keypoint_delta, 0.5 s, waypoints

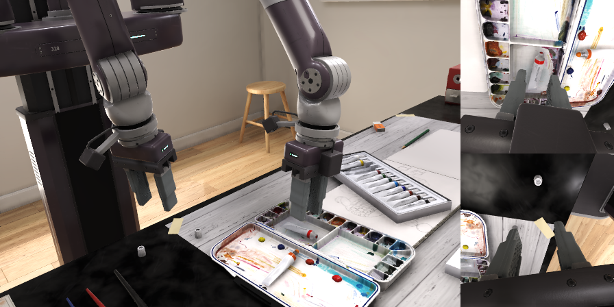R -151 337 632, 8 99 13, -88 1 47, 45. L 106 367 618, -12 99 -3, -77 -12 -63, 31. Camera 427, -3 38 92, 100 7 0

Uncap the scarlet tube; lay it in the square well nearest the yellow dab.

R500500500 L488441561491499493508501507
